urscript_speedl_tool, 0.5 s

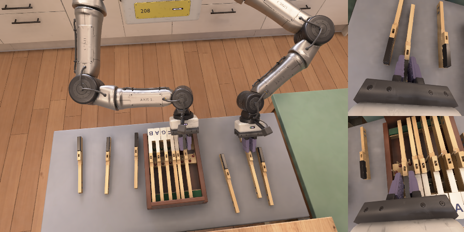R 63 807 309, 8 68 -73, -99 0 -10, 16. L 303 841 316, 8 68 -73, -99 0 -11, 12. Camera 871, 3 88 47, 100 -3 0

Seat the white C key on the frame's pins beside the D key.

speedl(in_tool([0.032, 0.058, -0.065, 0.00, 0.00, 0.00]), a=5) # right
rq_move(193) # right
speedl(in_tool([0.066, 0.044, -0.085, 0.00, 0.00, 0.00]), a=5) # left
rq_move(254) # left
